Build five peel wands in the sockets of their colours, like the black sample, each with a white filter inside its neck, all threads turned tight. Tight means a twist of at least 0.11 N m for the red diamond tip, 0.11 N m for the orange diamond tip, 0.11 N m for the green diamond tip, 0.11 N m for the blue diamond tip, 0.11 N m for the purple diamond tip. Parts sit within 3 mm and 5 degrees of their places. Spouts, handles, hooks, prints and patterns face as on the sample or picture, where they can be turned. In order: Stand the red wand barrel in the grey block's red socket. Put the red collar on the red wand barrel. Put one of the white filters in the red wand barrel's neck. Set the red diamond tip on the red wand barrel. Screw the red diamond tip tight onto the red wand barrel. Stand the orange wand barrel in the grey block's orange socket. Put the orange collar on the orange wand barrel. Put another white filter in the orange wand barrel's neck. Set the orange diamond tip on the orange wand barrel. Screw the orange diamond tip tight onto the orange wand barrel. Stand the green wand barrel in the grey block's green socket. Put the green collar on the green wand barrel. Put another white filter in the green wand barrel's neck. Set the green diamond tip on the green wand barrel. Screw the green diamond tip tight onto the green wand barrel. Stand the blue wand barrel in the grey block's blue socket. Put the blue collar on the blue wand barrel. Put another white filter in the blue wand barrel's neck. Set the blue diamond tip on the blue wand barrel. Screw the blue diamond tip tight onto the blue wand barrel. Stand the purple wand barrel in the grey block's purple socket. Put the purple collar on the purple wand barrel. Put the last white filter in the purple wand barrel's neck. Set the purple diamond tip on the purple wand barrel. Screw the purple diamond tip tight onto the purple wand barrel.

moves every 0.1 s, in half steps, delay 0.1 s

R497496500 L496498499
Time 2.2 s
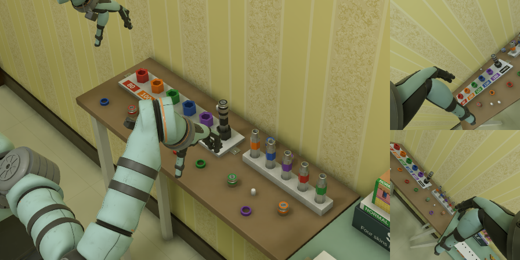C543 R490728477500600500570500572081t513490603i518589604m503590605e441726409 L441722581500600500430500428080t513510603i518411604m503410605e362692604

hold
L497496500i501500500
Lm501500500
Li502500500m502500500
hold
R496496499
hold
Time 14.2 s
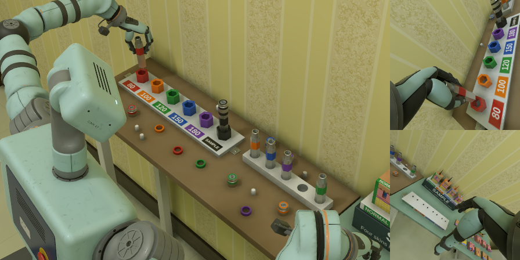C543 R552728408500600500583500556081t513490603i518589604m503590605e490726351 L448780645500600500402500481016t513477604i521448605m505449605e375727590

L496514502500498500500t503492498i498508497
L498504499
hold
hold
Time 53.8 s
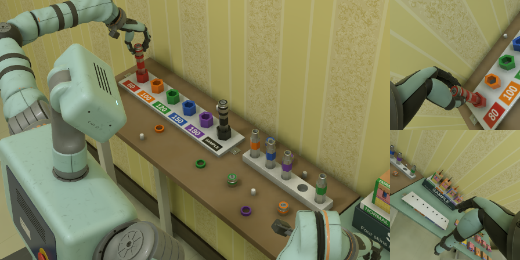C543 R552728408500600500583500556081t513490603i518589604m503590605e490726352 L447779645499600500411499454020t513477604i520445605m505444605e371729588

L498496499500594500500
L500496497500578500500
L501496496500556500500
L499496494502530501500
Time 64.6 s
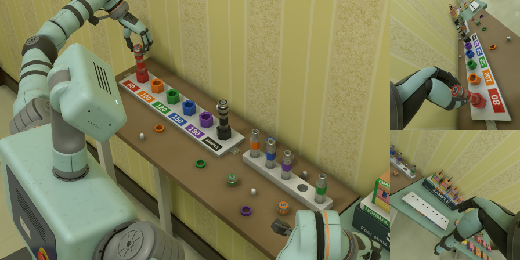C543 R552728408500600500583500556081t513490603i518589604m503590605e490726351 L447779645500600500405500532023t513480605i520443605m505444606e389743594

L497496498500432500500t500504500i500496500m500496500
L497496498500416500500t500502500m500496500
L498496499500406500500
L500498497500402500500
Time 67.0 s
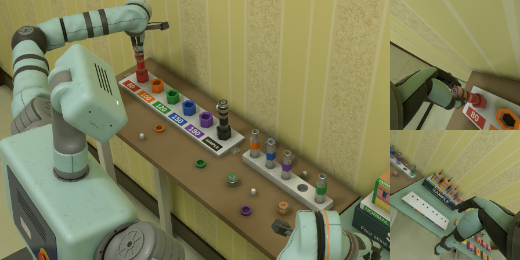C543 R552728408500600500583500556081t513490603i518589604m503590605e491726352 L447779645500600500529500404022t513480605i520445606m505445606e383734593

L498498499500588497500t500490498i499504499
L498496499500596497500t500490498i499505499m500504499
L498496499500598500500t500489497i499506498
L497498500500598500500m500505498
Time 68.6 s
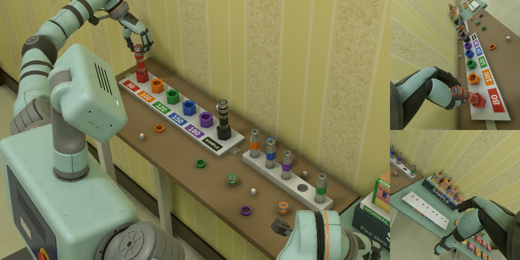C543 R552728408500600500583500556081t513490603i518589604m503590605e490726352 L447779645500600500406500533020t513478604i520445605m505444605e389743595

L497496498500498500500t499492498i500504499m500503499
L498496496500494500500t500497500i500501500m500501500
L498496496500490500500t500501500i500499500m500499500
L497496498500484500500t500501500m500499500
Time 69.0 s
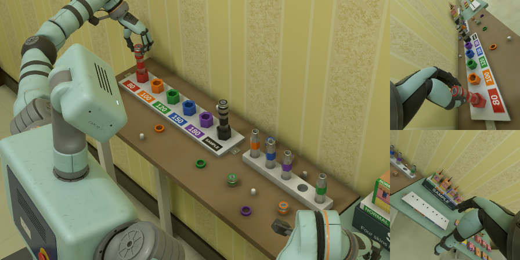C543 R552728408500600500583500556081t513490603i518589604m503590605e490726352 L447779645500600499405500531021t513478604i520445605m505444605e388743594

L498496499500466500500t500502500i500498500m500498500
L498496499500444500500t500502500i500497500m500498500e442470484
L497496498502424501500t501504500i500496500m500496500
L497496498500412500500
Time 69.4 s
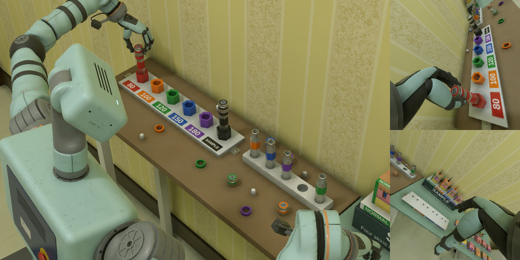C543 R552728408500600500583500556081t513490603i518589604m503590605e490726352 L447779645499600499400500506025t513480605i520442605m505442605e380740592

L500498497501406498500
L500498497501406498500t500501500i500498500
L500498497500406500500t499500500
L498496499500404500500
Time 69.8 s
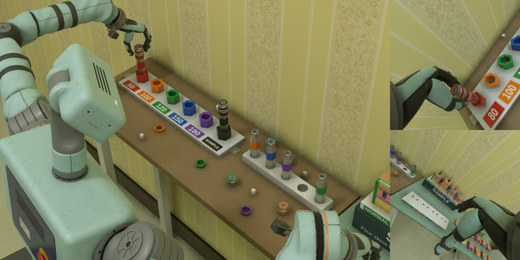C543 R552728407500600500583500556081t513490603i518589604m503590605e490726352 L447779645499600500419499441031t514483605i520439605m505439605e371726588

L499496502501404498500
L499496502501404498500
L497496500502404501500
L498496499502406501500
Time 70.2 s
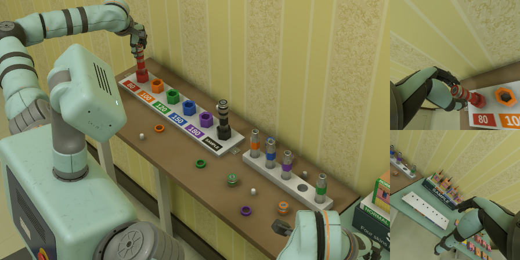C543 R552728408500600500583500556081t513490603i518589604m503590605e491726352 L447779645500600499478499402032t513483605i520438605m505438605e374728590

L498496499502424501500
L500496497502446501500
L498498499500470500500
L498498499499490502500
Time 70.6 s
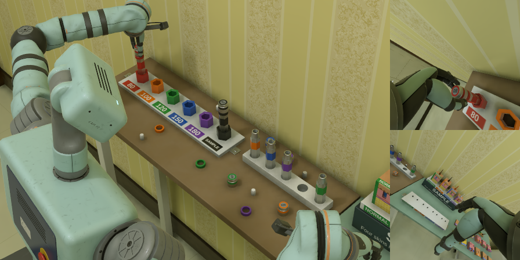C543 R552728408500600500583500556081t513490603i518589604m503590605e490726352 L447779645501600500534500406032t513483605i520438605m505438605e385735594

hold
hold
L498498499500502500500t500496500i500503500m500503500
L498498499500506500500t500494500i500509500m500505500
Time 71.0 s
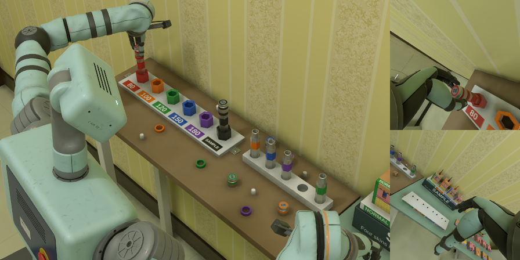C543 R552728408500600500583500556081t513490603i518589604m503590605e490726351 L447779645500600500538500407032t513483605i520438605m505438605e386736594

L498496499500510500500i500506500m500505500
L497496498500514500500t500495500i500506500m500505500
L497496498501530498500t499500500i499501500m500506500
L498498499501550498500t500498499i499502499m500501499
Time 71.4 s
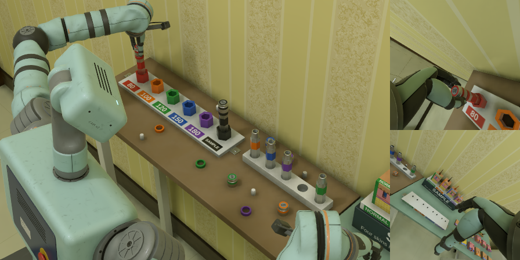C543 R552728408500600500583500556081t513490603i518589604m503590605e490726352 L447779645500600500531500405022t513479605i521444606m505443606e385735594

L497498500498572499500t500494499i499504499m500502499
L498498499498588499500t500489497i499506498m500503498
L497496498500594500500t500488497i499507498m500504498
L497496498500596500500
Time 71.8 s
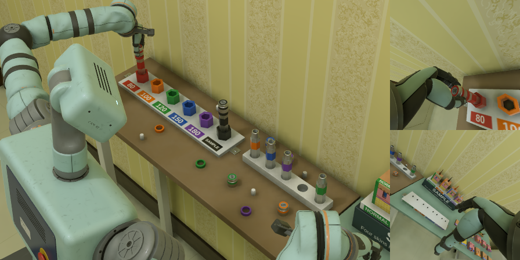C543 R552728408500600500583500556081t513490603i518589604m503590605e490726352 L447779645500600499481499402021t513478605i520444606m505445605e375730590

L498496499498596499500m500505498
L500496500500596497500
L499496502500596497500
L497496500500594497500
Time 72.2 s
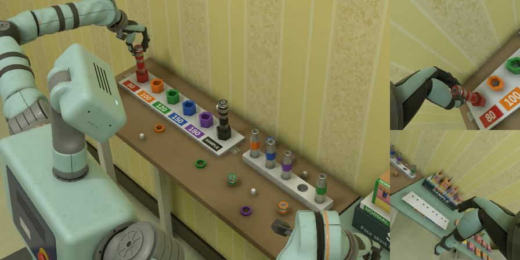C543 R552728408500600500583500556081t513490603i518589604m503590605e490726352 L447779645499600500421499439020t513477604i520445605m505445605e370727588

L498496499501596498500
L498496499500594500500
L500496497500578500500
L501496496500556500500
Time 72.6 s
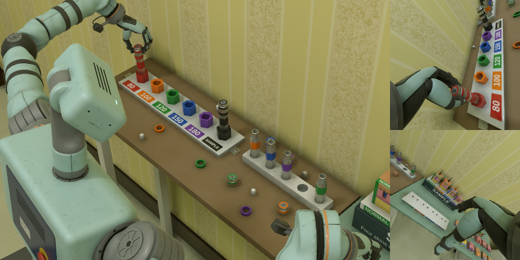C543 R552728408500600500583500556081t513490603i518589604m503590605e490726352 L447779645500600499400500505020t513477604i520445605m505445605e379740592

L499496494502530501500
L498496496
hold
hold
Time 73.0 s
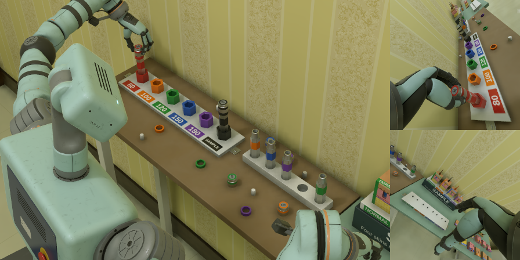C543 R552728408500600500583500556081t513490603i518589604m503590605e490726351 L447779645500600500405500532020t513477604i520445605m505445605e388743594

hold
hold
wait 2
L497494498
hold
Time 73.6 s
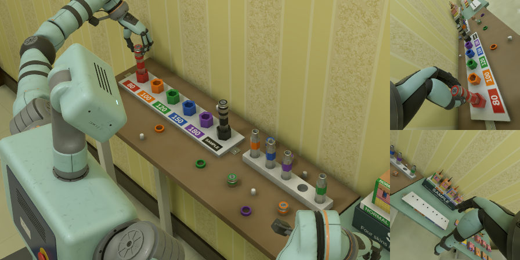C543 R552728408500600500583500556081t513490603i518589604m503590605e490726352 L447779645500600500405500531020t513477604i520445605m505445605e388743594

hold
L500494497500498500500t500492498i500505499m500503499
L500494497500496500500t500497500i500502500m500501500
L500496497500492500500t500501500i500499500m500499500
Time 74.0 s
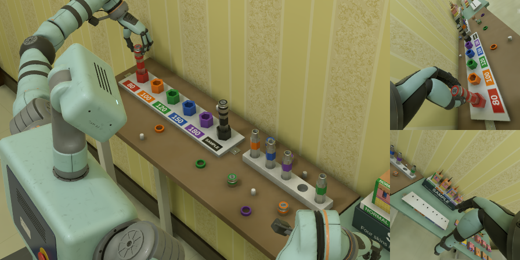C543 R552728408500600500583500556081t513490603i518589604m503590605e490726352 L447779645500600500405500531020t513477604i520445605m505445605e387743594

L500496497500484500500t500501500i499499500m500499500
L498496499500464500500t500502500i499498500m500498500e460480490
L497496498500444500500t500502500i500497500m500497500
L497496498500424500500t500504500i500495500m500496500
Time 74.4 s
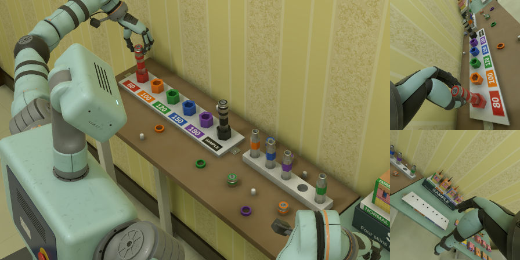C543 R552728408500600500583500556081t513490603i518589604m503590605e490726352 L447779645499600500401500516024t512480605i520443606m505443605e382741593

L497496498500412500500i500496500
L500498497501406498500
L501498496501406498500
L500496497500406500500
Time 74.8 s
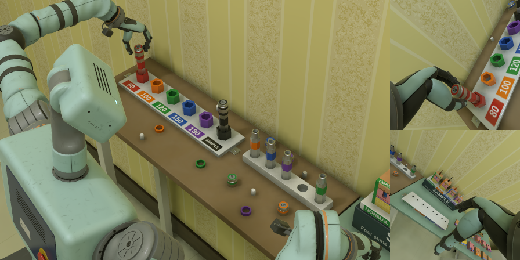C543 R552728408500600500583500556081t513490603i518589604m503590605e491726352 L447779645499600500411499454031t512483605i520438606m505439605e371729588

L500496500500404500500m500499500
L500496500501404498500
L497496500503404500500
L497496500502404501500
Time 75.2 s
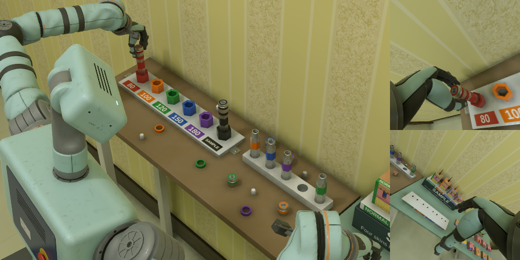C543 R552728408500600500583500556081t513490603i518589604m503590605e491726352 L447779645500600499463499407032t512483605i520438606m505439605e372727588

L500496500502408501500
L500498500502424501500
L498498499502444501500
L497496498499470502500
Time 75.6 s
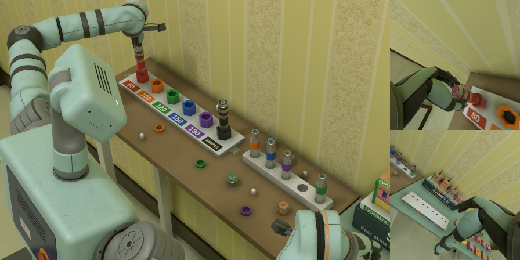C543 R552728408500600500583500556081t513490603i518589604m503590605e491726352 L447779645501600500527500404032t512483605i520438606m505438605e383734593

hold
hold
hold
hold
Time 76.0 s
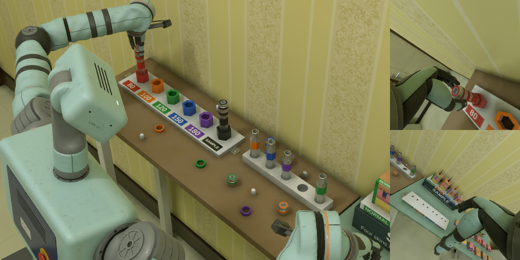C543 R552728408500600500583500556081t513490603i518589604m503590605e490726352 L447779645500600500540500408032t512484605i520438606m505438605e386735594

hold
L500498500
L498500499
hold
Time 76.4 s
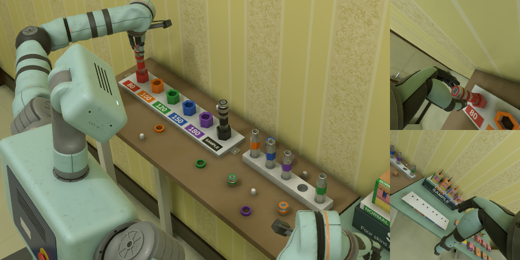C543 R552728408500600500583500556081t513490603i518589604m503590605e491726352 L447779645500600500540500408032t512484605i520438606m505438605e387736594

hold
hold
L498496499500502500500t500494500i500506500m500506500
L498496499500504500500m500511500
L498498499501508498500t500494500i500507500m500507500
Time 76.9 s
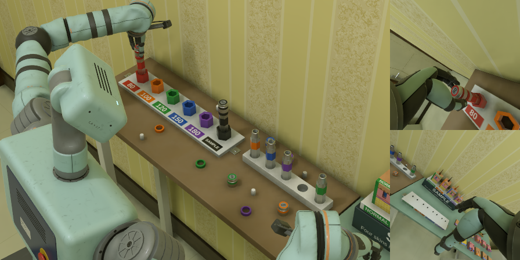C543 R552728408500600500583500556081t513490603i518589604m503590605e491726352 L447779645500600500539500408031t512483605i520439606m505439605e386736594

L498498499501516498500t500495500i500507500m500505500
L498498499500532500500t501496499i500502499m500500499
L498498499500550500500t501492498i500503499m500502499
L498498499498570499500t501489497i499504498m500503498
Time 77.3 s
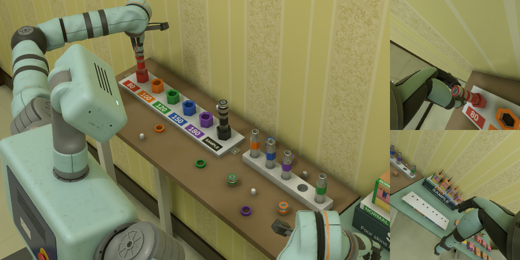C543 R552728408500600500583500556081t513490603i518589604m503590605e491726352 L447779645500600500530500405021t512479605i520445606m505446606e383735593

L498498499498586499500i499505498m500504498
L498498499500592500500t500490497i499506498m500505498
L498496499500594500500
L498496499500594497500
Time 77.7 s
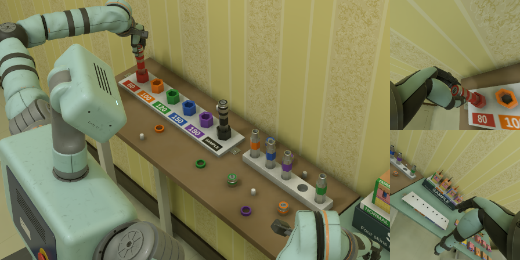C543 R552728408500600500583500556081t513490603i518589604m503590605e491726352 L447779645499600500466499406020t513477604i520444605m505445605e373728589

L498496499500594497500
L497496500500594497500
L497496500498596499500
L498496499500596500500
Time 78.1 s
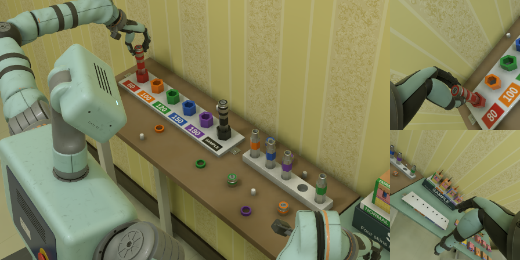C543 R552728408500600500583500556081t513490603i518589604m503590605e491726352 L447779645500600499413499451020t513478604i520444605m506445605e371728588

L500496497501592498500
L500496497501576498500
L500496497500556500500
L501496496502530501500
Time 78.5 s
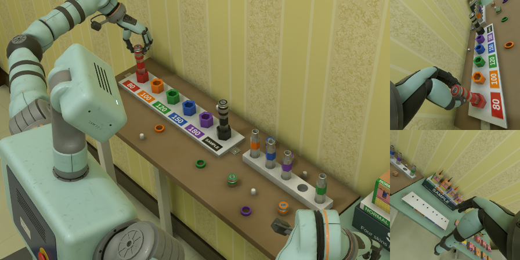C543 R552728408500600500583500556081t513490603i518589604m503590605e491726352 L447779645501600500401501514020t513477604i520444605m506445605e382742593

hold
Lt499494499i499504499m500503499
L497496498
hold
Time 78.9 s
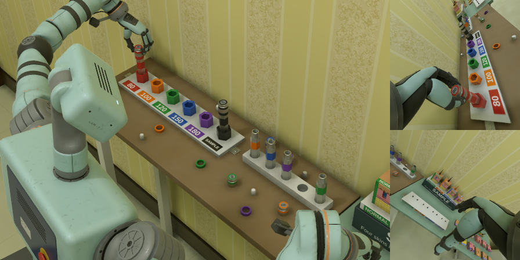C543 R552728408500600500583500556081t513490603i518589604m503590605e490726352 L447779645500600500404500527020t513478604i520444605m506445605e386743594

Lt500493498
hold
L497494498
hold
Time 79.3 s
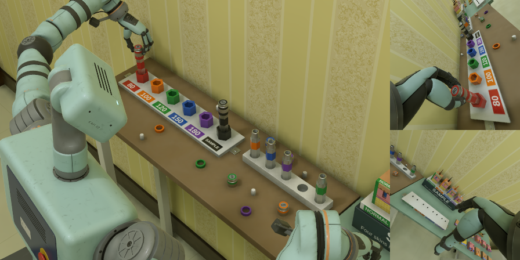C543 R552728408500600500583500556081t513490603i518589604m503590605e490726352 L447780645500600500404500527021t513478604i520444605m506445605e386743594

hold
hold
L500496497500498500500t500496500i500502500m500501500
L500496497500496500500t500499500i500501500m500501500
L500494497500492500500t500501500i500499500m500499500
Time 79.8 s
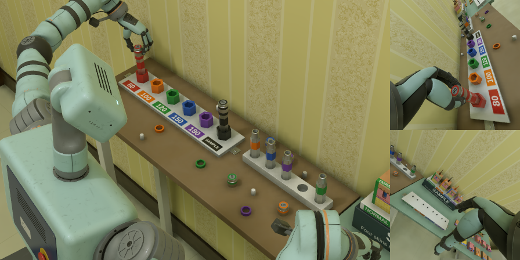C543 R552728408500600500583500556081t513490603i518589604m503590605e490726352 L447779645500600500403500526021t512478604i520444605m506445605e386743594

L500496497500484500500t500502500i500498500m500498500
L498496499500464500500t500502500i500497500m500497500e463478489
L497496498500444500500t500503500i500497500m500497500
L497496498500426500500i500497500m500497500
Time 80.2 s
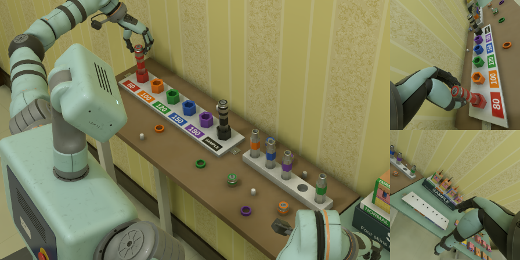C543 R552728408500600500583500556081t513490603i518589604m503590605e490726352 L447779645499600500400500506026t512481604i520441606m506443605e381740593

L498496499500414500500
L500498497500410500500
L500498497501412498500m500498500
L500496497501410498500
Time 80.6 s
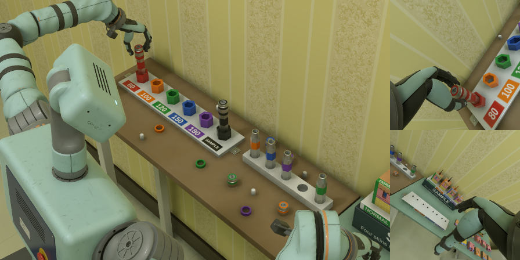C543 R552728408500600500583500556081t513490603i518589604m503590605e490726352 L447779645499600499417499445030t512483604i520439606m506440605e371728588

L498496499500410500500
L499496502500408500500
L499496502501408498500
L497496500503408500500
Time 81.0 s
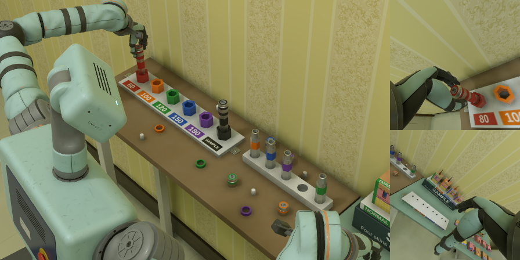C543 R552728408500600500583500556081t513490603i518589604m503590605e491726352 L447779645500600499470499405031t512483604i520439606m506439605e373727589

L498496499502412501500
L500496500502428501500
L500498497499448502500
L498498496499472502500
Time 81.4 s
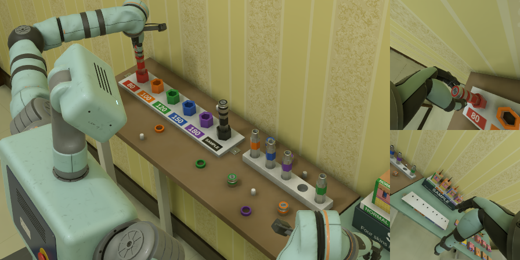C543 R552728408500600500583500556081t513490603i518589604m503590605e490726352 L447779645501600500523500403031t512483604i520439606m506439605e382734593

hold
L498496499500498500500
hold
L498498499
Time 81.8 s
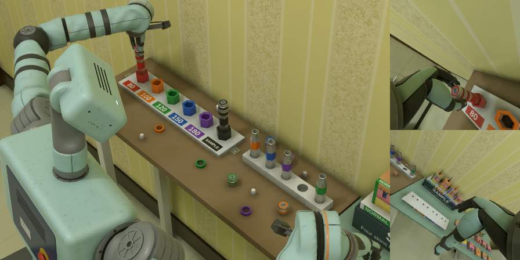C543 R552728408500600500583500556081t513490603i518589604m503590605e490726351 L447779645500600500536500407031t512483604i520439606m506439605e385735594

hold
hold
L497498500
L496500499
hold
